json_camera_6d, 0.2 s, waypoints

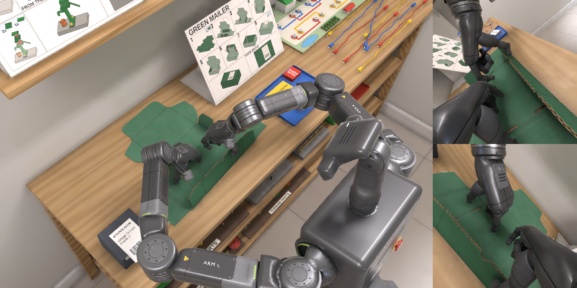R 13 23 1416, 11 63 76, -91 -24 34, 49, tips 15 1 117, 15 85 118, 6 44 74, -10 40 66, -21 39 59. L -92 85 1404, -2 57 82, -65 62 -45, 68, tips 15 12 123, 15 -99 125, 6 -44 74, -10 -40 66, -22 -39 59. Base. Camera 2018, 2 -59 -81
{"right": {"position": [0.013, 0.023, 1.416], "rotation": [-0.398, 0.734, -0.550, -0.910, -0.241, 0.336], "gripper": 0.049, "thumb": [0.015, 0.001, 0.117], "index": [0.015, 0.085, 0.118], "middle": [0.006, 0.044, 0.074], "ring": [-0.010, 0.040, 0.066], "little": [-0.021, 0.039, 0.059]}, "left": {"position": [-0.092, 0.085, 1.404], "rotation": [0.762, 0.540, -0.356, -0.647, 0.618, -0.446], "gripper": 0.068, "thumb": [0.015, 0.012, 0.123], "index": [0.015, -0.099, 0.125], "middle": [0.006, -0.044, 0.074], "ring": [-0.010, -0.040, 0.066], "little": [-0.022, -0.039, 0.059]}, "base": [0.000, 0.000, 0.000]}

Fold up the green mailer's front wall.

{"right": {"position": [-0.001, 0.016, 1.426], "rotation": [-0.398, 0.733, -0.552, -0.893, -0.171, 0.416], "gripper": 0.037, "thumb": [0.011, 0.006, 0.121], "index": [0.015, 0.089, 0.124], "middle": [0.006, 0.044, 0.074], "ring": [-0.010, 0.040, 0.066], "little": [-0.021, 0.039, 0.060]}, "left": {"position": [-0.092, 0.103, 1.419], "rotation": [0.763, 0.527, -0.374, -0.646, 0.619, -0.447], "gripper": 0.053, "thumb": [0.019, 0.007, 0.123], "index": [0.017, -0.089, 0.127], "middle": [0.006, -0.044, 0.074], "ring": [-0.010, -0.040, 0.066], "little": [-0.021, -0.039, 0.059]}, "base": [0.000, 0.000, 0.001]}
